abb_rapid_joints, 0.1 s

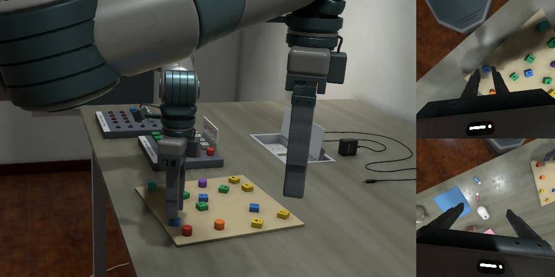R joints 105 44 -88 80 -82 103 -126, 673 -342 283, 0 0 -100, 29 96 0, 128. L joints 84 20 -93 109 82 -86 74, 522 21 46, 0 0 -100, 26 97 0, 34. Torso joints 612. Base. Camera 491 -1001 534, 9 95 -31, 100 -7 5
T_ROB_R: MoveAbsJ [104.5,44.2,-88.2,80.5,-81.5,103.2,-126.0], vmax, fine, tool0;
T_ROB_R: g_MoveTo 128.0;
T_ROB_L: MoveAbsJ [83.7,20.4,-93.3,109.3,82.4,-86.5,74.3], vmax, fine, tool0;
T_ROB_L: g_MoveTo 34.0;
Set_torso [612.5];
Set_base [0.0,0.0,0.0];

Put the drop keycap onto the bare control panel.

T_ROB_L: MoveAbsJ [83.2,20.6,-93.6,109.1,81.8,-86.2,74.0], vmax, fine, tool0;
